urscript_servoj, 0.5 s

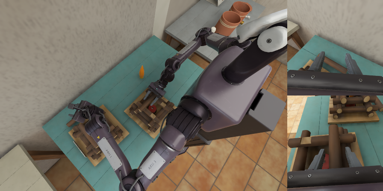R joints 54 36 -94 120 -29 -18 -124, 288 121 127, 0 77 -64, 100 0 0, 52. L joints -15 64 8 109 -28 -46 -91, 553 485 200, 72 34 -60, 43 -90 0, 52. Torso joints 790. Base. Camera 135 407 964, 23 -32 -92, -74 -67 5
servoj([0.9456, 0.6250, -1.6424, 2.0951, -0.5031, -0.3209, -2.1719]) # right
rq_move(135) # right
servoj([-0.2549, 1.1133, 0.1402, 1.9106, -0.4838, -0.8110, -1.5930]) # left
rq_move(134) # left
set_torso([0.790])
set_base([0.000, 0.000, 0.0000])

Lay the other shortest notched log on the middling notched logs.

servoj([0.9919, 0.6470, -1.5961, 2.1659, -0.5677, -0.3368, -2.0730]) # right
servoj([-0.0601, 1.0335, -0.0602, 1.8601, -0.4162, -1.0304, -1.5705]) # left
rq_move(148) # left
set_base([0.000, 0.000, -0.0001])
